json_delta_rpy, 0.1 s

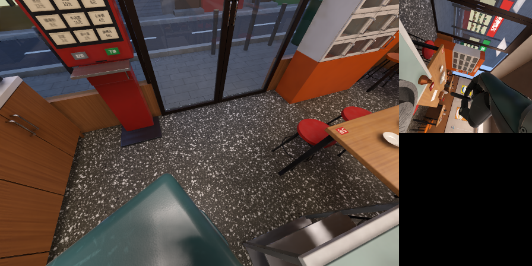R 455 -467 1043, 77 -52 -37, 60 78 16, 0, tips 18 36 106, 19 56 107, 7 44 68, -10 41 60, -21 40 54. Base. Head 48 54. Camera 100 47 1376, 39 44 -81, 74 -67 0

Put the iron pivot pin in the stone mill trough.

{"base": {"forward": -5.6, "left": -14.0, "turn_left": 0.0}}
